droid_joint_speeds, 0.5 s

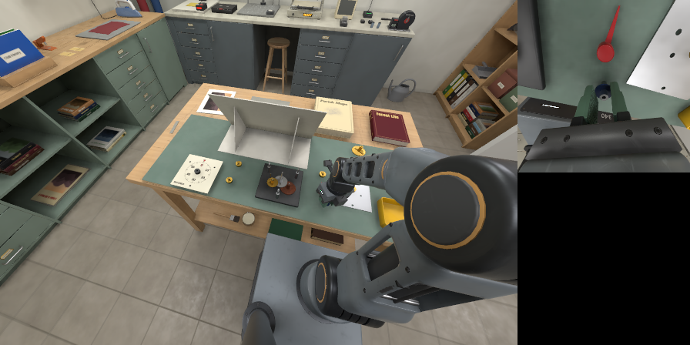R joints -2 2 142 -1 36 -26, 333 9 51, 0 -1 -100, 47 -88 0, 23. Torso joints 474. Camera 9 184 630, 55 14 -83, 25 -97 0

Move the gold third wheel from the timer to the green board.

[-0.32, -0.20, -0.19, 0.01, 0.40, 0.32, 0.75, 0.000]
